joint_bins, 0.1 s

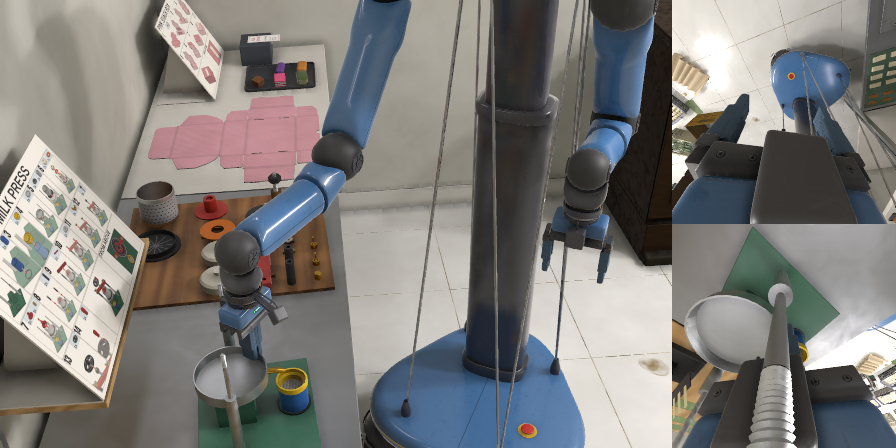R joints 6 32 61 0 -93 89, 621 -277 112, 0 0 -100, -99 10 0, 4. L joints 0 -35 141 0 -106 0, 220 215 154, 0 0 -100, 0 -100 0, 94. Torso joints 739. Base. Camera 1492 370 1115, -73 -38 -57, -43 90 -5

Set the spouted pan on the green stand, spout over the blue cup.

128 128 125 128 130 128 0 128 128 128 128 128 128 255 128 128 128 128
